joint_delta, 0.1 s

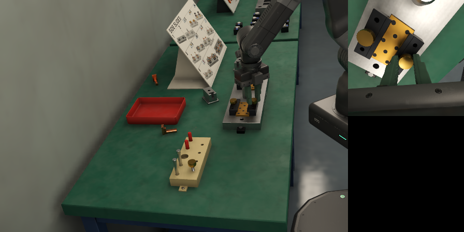R joints 22 27 114 -1 39 -112, 351 -187 74, 0 -1 -100, -100 -2 0, 24. Torso joints 472. Base. Camera 1015 976 830, -26 -82 -51, -91 38 -15

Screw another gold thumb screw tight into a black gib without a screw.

R500500500505498796476 B500500500
